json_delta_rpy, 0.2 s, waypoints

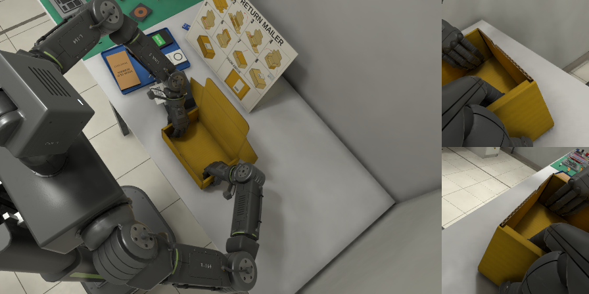R 388 -114 774, -27 -3 -96, -10 99 0, 8, tips 13 30 104, 17 50 104, 3 50 104, -10 47 103, -23 48 91. L 386 113 775, -29 3 -96, 11 99 -1, 10, tips 13 -27 105, 18 -50 105, 3 -50 105, -11 -45 102, -23 -47 92. Base. Camera 121 -322 1934, 30 23 -93, 79 -60 11

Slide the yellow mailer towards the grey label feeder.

{"right": {"position": {"x": 1.0, "y": 1.5, "z": -1.1}, "rotation": {"roll": 0.4, "pitch": 0.5, "yaw": -0.6}, "grip": 0.00, "thumb": {"thumb_x": 1.0, "thumb_y": 8.0, "thumb_z": -3.0}, "index": {"index_x": 0.0, "index_y": -2.1, "index_z": 0.1}, "middle": {"middle_x": 0.0, "middle_y": -1.1, "middle_z": 0.0}, "ring": {"ring_x": 0.0, "ring_y": -0.4, "ring_z": -0.2}, "little": {"little_x": 0.0, "little_y": 1.7, "little_z": 0.0}}, "left": {"position": {"x": 0.7, "y": -0.5, "z": -1.1}, "rotation": {"roll": -0.4, "pitch": 0.5, "yaw": 0.0}, "grip": 0.00, "thumb": {"thumb_x": 0.0, "thumb_y": -6.0, "thumb_z": -1.0}, "index": {"index_x": 0.0, "index_y": 1.0, "index_z": 0.0}, "middle": {"middle_x": 0.0, "middle_y": 0.1, "middle_z": 0.0}, "ring": {"ring_x": 0.2, "ring_y": 0.3, "ring_z": 0.5}, "little": {"little_x": -0.1, "little_y": 0.1, "little_z": 0.0}}, "base": {"forward": 0.7, "left": 0.3, "turn_left": 0.0}}
